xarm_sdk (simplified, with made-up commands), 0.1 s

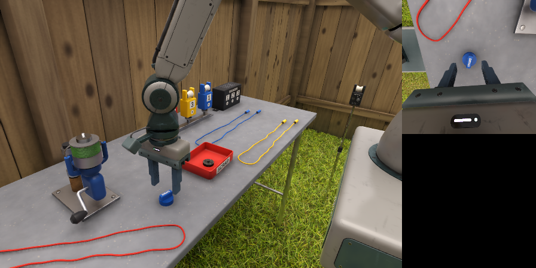R 513 141 804, 0 0 -100, 100 6 0, 52. Camera 185 500 1181, 48 -75 -45, -83 -55 2
arm.set_servo_cartesian([513.3, 140.7, 803.7, 179.9, -0.1, 93.6])
arm.set_gripper_position(399)

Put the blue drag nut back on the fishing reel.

arm.set_servo_cartesian([513.4, 140.8, 799.0, 179.9, -0.1, 93.6])
